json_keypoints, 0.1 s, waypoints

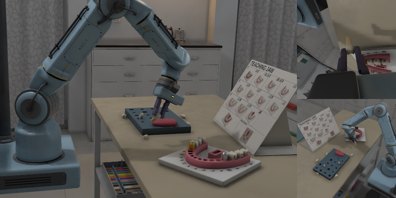R 449 -30 121, -39 -24 -89, 88 16 -44, 19. Base. Camera 41 -1372 494, 26 94 -23, 96 -26 3
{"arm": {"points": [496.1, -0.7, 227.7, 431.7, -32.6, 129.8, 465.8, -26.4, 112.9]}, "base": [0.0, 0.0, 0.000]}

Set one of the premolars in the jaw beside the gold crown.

{"arm": {"points": [516.2, -44.8, 218.3, 456.8, -98.9, 127.7, 487.7, -103.4, 116.2]}, "base": [0.0, 0.1, 0.000]}
